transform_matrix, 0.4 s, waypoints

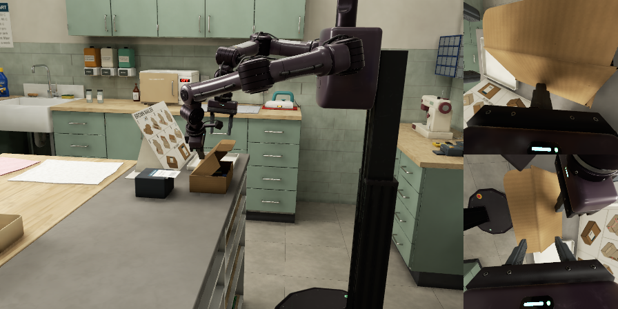R 499 2 204, 7 0 -100, 100 1 7, 58. L 562 62 117, -5 -50 -86, -6 87 -50, 0. Base. Camera 253 1525 517, 13 -96 -26, -99 -13 2
right matrix: -0.011 0.997 0.073 0.499 1.000 0.011 -0.004 0.002 -0.004 0.072 -0.997 0.204; gripper: 0.058
left matrix: -0.997 -0.059 -0.054 0.562 -0.024 0.866 -0.500 0.062 0.077 -0.497 -0.864 0.117; gripper: 0.000
base: 0.000 0.000 0.000

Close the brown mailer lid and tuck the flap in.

right matrix: -0.013 0.997 0.071 0.499 1.000 0.013 -0.004 0.003 -0.005 0.071 -0.997 0.202
left matrix: -0.997 -0.060 -0.054 0.562 -0.025 0.865 -0.501 0.063 0.077 -0.498 -0.864 0.117
